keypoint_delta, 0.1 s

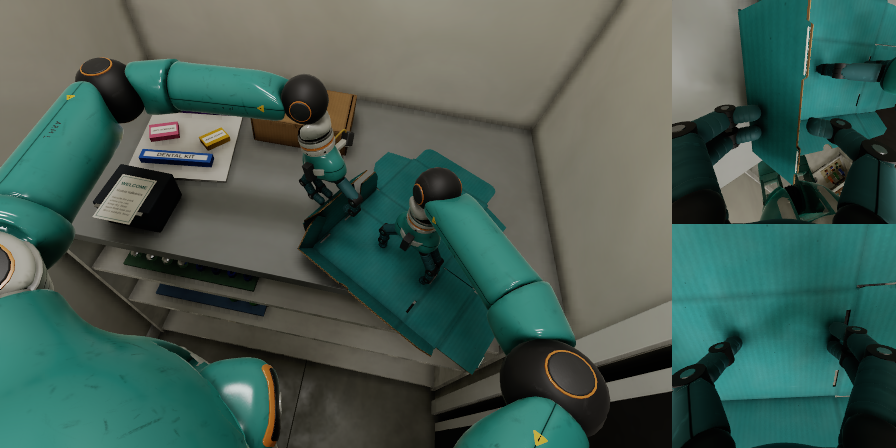R 194 648 348, 2 100 1, 75 -1 -66, 96, tips 0 -56 145, 12 57 146, -12 57 146. L 42 562 416, 28 95 -14, 70 -30 -65, 45, tips 0 31 129, 12 -30 131, -12 -31 130. Base. Camera 667, 6 83 55, 100 -7 0

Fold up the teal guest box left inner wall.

R501518499513501488490499508t500504501i500496501m500495501 L525506473497501502503498496i500501500m500501500 B500500500
